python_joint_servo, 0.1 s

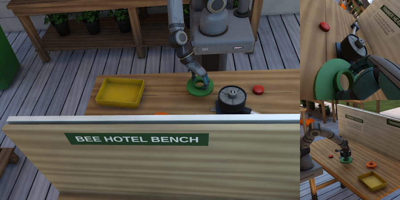R joints 79 36 57 120 13 29 -88, 430 -79 79, 1 1 -100, 69 72 1, 46, tips 13 10 104, 17 69 105, 3 68 106. Torso joints 558. Base. Camera 1263 -109 918, -65 -16 -74, -9 99 -13
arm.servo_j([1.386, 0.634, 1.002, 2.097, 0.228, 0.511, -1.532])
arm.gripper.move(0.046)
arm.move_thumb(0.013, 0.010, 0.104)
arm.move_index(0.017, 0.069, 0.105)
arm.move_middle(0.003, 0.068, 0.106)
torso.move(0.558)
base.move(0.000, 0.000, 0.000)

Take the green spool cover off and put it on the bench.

arm.servo_j([1.317, 0.759, 0.901, 2.082, 0.162, 0.428, -1.578])
arm.gripper.move(0.030)
arm.move_thumb(0.014, 0.032, 0.100)
arm.move_index(0.017, 0.055, 0.103)
arm.move_middle(0.003, 0.060, 0.104)
